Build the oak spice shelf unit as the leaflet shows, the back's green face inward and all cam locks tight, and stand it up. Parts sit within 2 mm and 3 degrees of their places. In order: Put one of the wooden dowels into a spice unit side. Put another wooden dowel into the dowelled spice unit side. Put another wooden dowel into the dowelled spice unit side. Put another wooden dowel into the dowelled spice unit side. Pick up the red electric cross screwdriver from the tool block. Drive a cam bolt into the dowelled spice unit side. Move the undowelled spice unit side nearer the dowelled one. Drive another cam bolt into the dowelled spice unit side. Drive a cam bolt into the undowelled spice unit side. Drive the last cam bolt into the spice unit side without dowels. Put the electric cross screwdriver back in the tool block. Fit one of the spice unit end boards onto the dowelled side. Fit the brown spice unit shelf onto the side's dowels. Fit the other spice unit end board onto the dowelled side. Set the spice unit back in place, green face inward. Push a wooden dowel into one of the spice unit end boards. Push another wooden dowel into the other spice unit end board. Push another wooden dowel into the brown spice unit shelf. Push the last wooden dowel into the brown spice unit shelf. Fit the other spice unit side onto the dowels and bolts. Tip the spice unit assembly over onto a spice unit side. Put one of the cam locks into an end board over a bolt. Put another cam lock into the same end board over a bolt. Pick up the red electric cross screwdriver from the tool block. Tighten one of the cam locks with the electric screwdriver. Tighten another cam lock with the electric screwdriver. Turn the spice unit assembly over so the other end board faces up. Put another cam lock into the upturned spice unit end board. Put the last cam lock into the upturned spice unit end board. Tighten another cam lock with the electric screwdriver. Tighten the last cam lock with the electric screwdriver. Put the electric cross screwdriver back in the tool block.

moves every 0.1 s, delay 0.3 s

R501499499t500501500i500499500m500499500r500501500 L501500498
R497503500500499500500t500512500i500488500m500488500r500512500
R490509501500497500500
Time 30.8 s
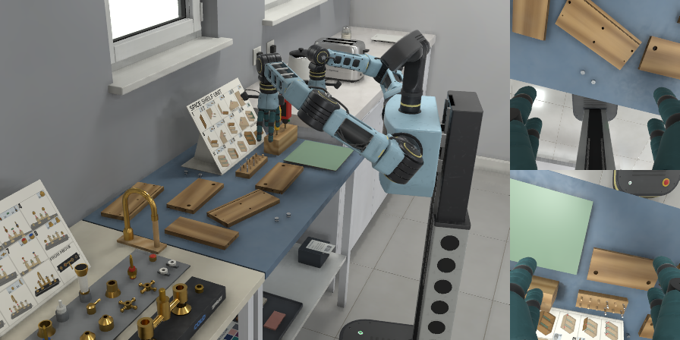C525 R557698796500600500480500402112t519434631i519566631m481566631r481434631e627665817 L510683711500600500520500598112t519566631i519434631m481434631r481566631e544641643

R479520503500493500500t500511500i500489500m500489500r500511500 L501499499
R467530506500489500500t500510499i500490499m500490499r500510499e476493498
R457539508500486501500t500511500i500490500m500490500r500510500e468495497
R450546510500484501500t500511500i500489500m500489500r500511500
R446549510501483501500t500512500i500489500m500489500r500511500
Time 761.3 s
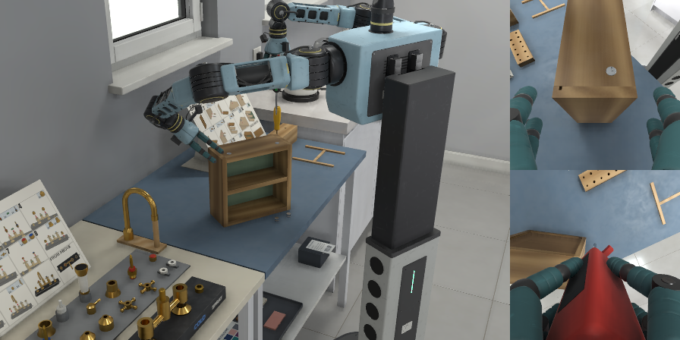C525 R518651759500600500580500560021t519481630i519519630m481516630r481484630e594606768 L462693697562570534548500412112t519566631i519434631m481434631r481565632e471617627

Ri504461476m503460471r503538473
Ri504461476m503460471r503538473 L507504501
Ri504461476m503460471r503538473 L512510504
Ri504461476m503460471r503538473 L515514506
Ri504461476m503460471r503538473 L516515507
Ri504461476m503460471r503538473 L515514506
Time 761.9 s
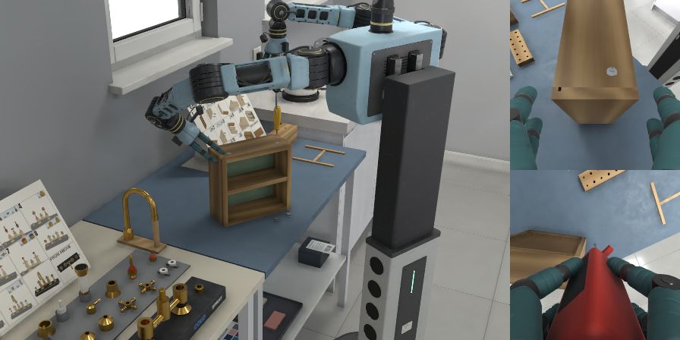C525 R518651759500600500580500560021t519481630i519519630m481516630r481484630e594606768 L463694697562570534548500412112t519566631i519434631m481434631r481565632e471617627

Ri504461476m503460471r503538473 L514512506
Ri504461476m503460471r503538473 L512511505
Ri504461476m503460471r503538473 L511509505
Ri504461476m503460471r503538473 L509507503
Ri504461476m503460471r503538473
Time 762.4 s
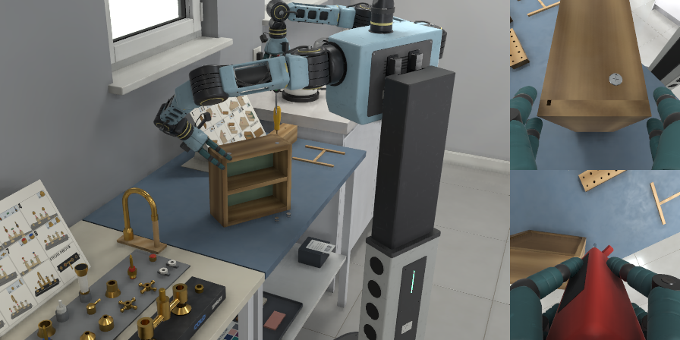C525 R518651759500600500580500560021t519481630i519519630m481516630r481484630e594606768 L468700701563570534548500412112t519566631i519434631m481434631r481565632e471619629

Ri504461476m503460471r503538473
Ri504461476m503460471r503538473
Ri504461476m503460471r503538473
Ri504461476m503460471r503538473
Ri504461476m503460471r503538473 Lt500495500i500505500m500505500r500496500
Ri504461476m503460471r503538473
Ri504461476m503460471r503538473 Li500505500m500505500
Ri504461476m503460471r503538473 Lt500491503i500516504m500516504r500485504
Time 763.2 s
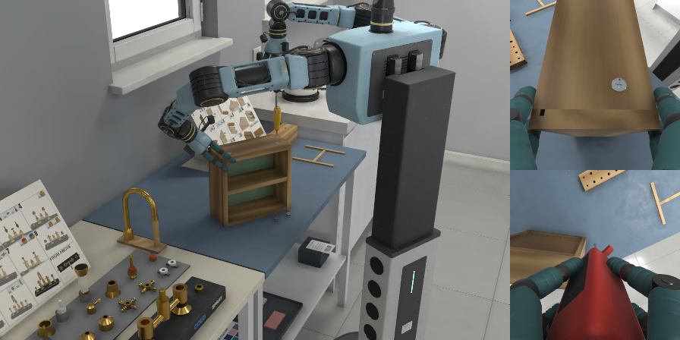C525 R518651759500600500580500560021t519481630i519519630m481516630r481484630e594606768 L470703702562570534548500412112t519566631i519435631m481434631r481565632e471620630

Ri504461476m503460471r503538473 Lt500477505i500537505m500537505r500463505
Ri504461476m503460471r503538473 Lt500464504i500556499m500556499r500444500
Ri504461476m503460471r503538473 Lt500464503
Ri504461476m503460471r503538473 Li500555498m500555498r500445499
Ri504461476m503460471r503538473
Ri504461476m503460471r503538473
Ri504461476m503460471r503538473
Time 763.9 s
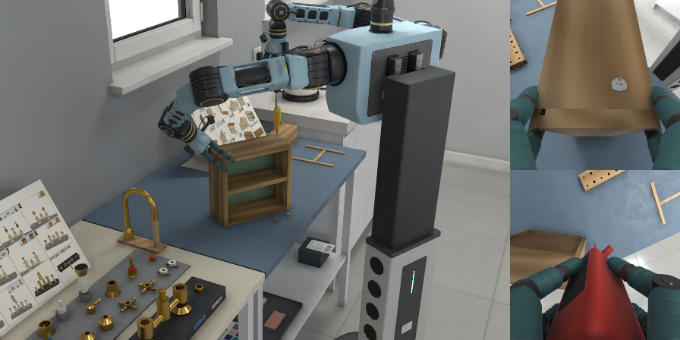C525 R518651759500600500580500560021t519481630i519519630m481516630r481484630e594606768 L470702702562570534548500412105t519560632i519439632m481439632r481561632e471620630

Ri504461476m503460471r503538473
Ri504461476m503460471r503538473 L502499499
Ri504461476m503460471r503538473 L503496500499499502500
Ri504461476m503460471r503538473 L504492501498499503500
Ri504461476m503460471r503538473 L504488501498500504500
Ri504461476m503460471r503538473 L504485502497500505500
Ri504461476m503460471r503538473 L504481501496500507500
Ri504461476m503460471r503538473 L504477500495499508500
Ri504461476m503460471r503538473 L502468499494499511500
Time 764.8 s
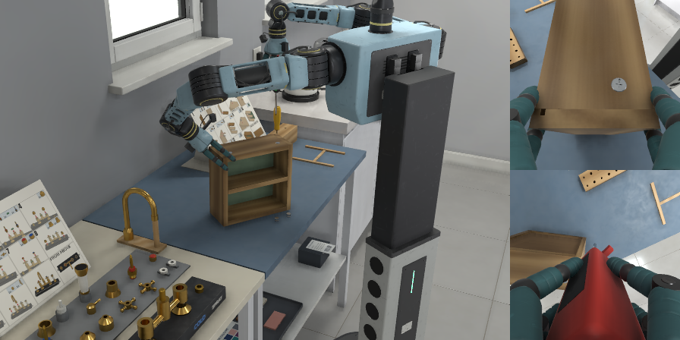C525 R518651759500600500580500560021t519481630i519519630m481516630r481484630e594606768 L471701702560573533548500412105t519560632i519439632m481439632r481561632e471619628

Ri504461476m503460471r504538473 L500463498492500514500
Ri504461476m503460471r504538473 L498462498491500517500
Ri504461476m503460471r504538473 L496464497490500518500
Ri504461476m503460471r504538473 L495467496490500518500
Ri504461476m503460471r504538473 L495470496490500518500
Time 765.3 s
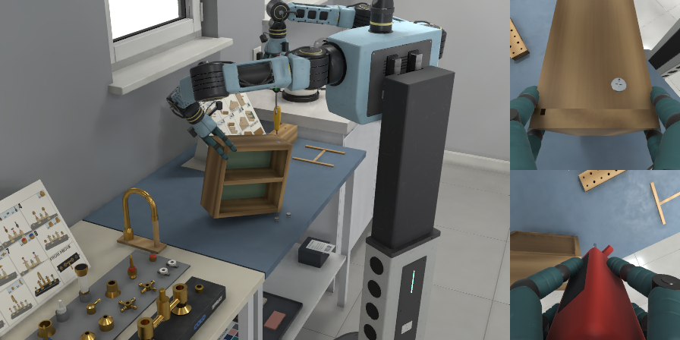C525 R518651759500600500580500560021t519481630i519519630m481516630r481484630e594606768 L471691702548584527548500412105t519560632i519439632m481439632r481561632e472615623

Ri504461476m503460471r504538473 L496473496490500518500
Ri504461476m503460471r504538473 L498476497490500518500e499490506
Ri504461476m503460471r504538473 L502480500490500518500e496490513
Ri504461476m503460471r504538473 L506483502490500518500e495489517
Ri504461476m503460471r504538473 L514488506490500518500e494488522
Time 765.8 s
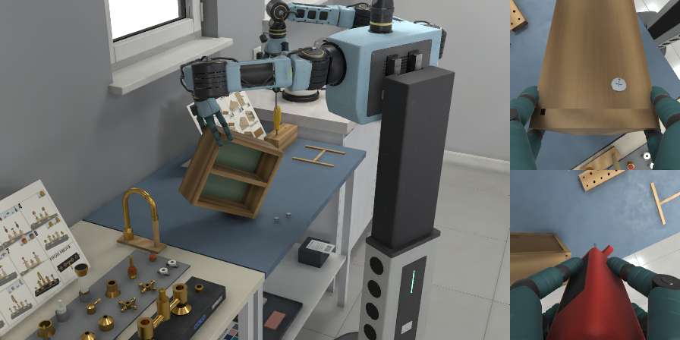C525 R518651759500600500580500560021t519481630i519519630m481516630r481484630e594606768 L468680700524596514548500412105t519560632i519439632m481439632r481561632e473611619

Ri504461476m503460471r504538473 L521491510490500518500
Ri504461477m503460471r504538473 L532495516491500517500
Ri504461477m503460471r504538473 L541498520491500518500
Ri504461476m503460471r504538473 L549503524490500518500
Ri504461476m503460471r504538473 L553507526490500518500
